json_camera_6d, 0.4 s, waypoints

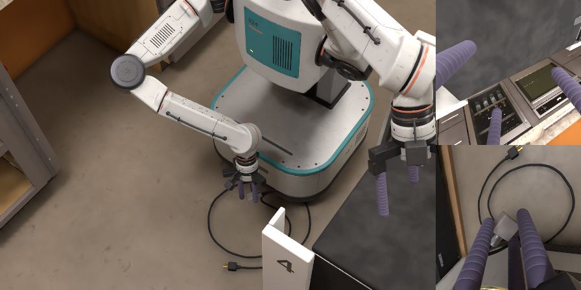R 105 163 1838, 11 76 65, -99 16 -2, 38. L 346 93 981, 21 87 45, 73 17 -66, 116. Camera 1879, -8 -55 -83
{"right": {"position": [0.105, 0.163, 1.838], "rotation": [0.113, 0.635, -0.764, -0.988, 0.156, -0.017], "gripper": 0.038}, "left": {"position": [0.346, 0.093, 0.981], "rotation": [0.654, -0.461, 0.600, 0.728, 0.168, -0.665], "gripper": 0.116}}

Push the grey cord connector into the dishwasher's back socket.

{"right": {"position": [0.246, 0.132, 1.806], "rotation": [-0.262, 0.709, -0.654, -0.882, 0.098, 0.460], "gripper": 0.000}, "left": {"position": [0.346, 0.093, 0.981], "rotation": [0.654, -0.461, 0.599, 0.728, 0.168, -0.665], "gripper": 0.116}}
